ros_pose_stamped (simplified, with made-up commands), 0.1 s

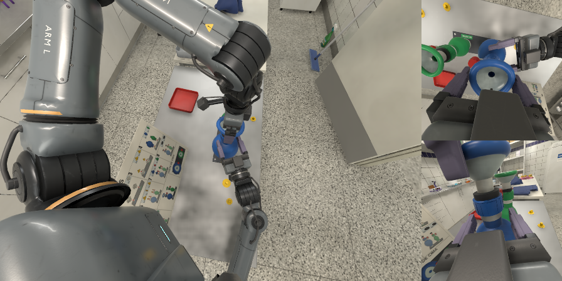R 400 171 953, 43 90 0, 90 -43 0, 74. L 405 183 1050, -1 0 -100, -77 -64 0, 94. Base. Head 49 67. Camera 198 44 1507, 25 29 -92, 76 -65 0
right_pose: {position: {x: 0.4003, y: 0.1705, z: 0.9530}, orientation: {x: -0.596, y: -0.378, z: -0.599, w: 0.379}}
right_gripper: {position: 0.0740}
left_pose: {position: {x: 0.4048, y: 0.1831, z: 1.0499}, orientation: {x: 0.905, y: -0.426, z: -0.003, w: 0.000}}
left_gripper: {position: 0.0940}
base: {forward: 0.0000, left: 0.0000, turn_left: 0.000}
head: {pan: 0.859, tilt: 1.175}

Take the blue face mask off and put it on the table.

right_pose: {position: {x: 0.4042, y: 0.1789, z: 0.9527}, orientation: {x: -0.597, y: -0.378, z: -0.599, w: 0.378}}
left_pose: {position: {x: 0.4049, y: 0.1827, z: 1.0446}, orientation: {x: 0.905, y: -0.426, z: -0.002, w: 0.001}}
base: {forward: -0.0001, left: 0.0002, turn_left: 0.000}
head: {pan: 0.857, tilt: 1.175}
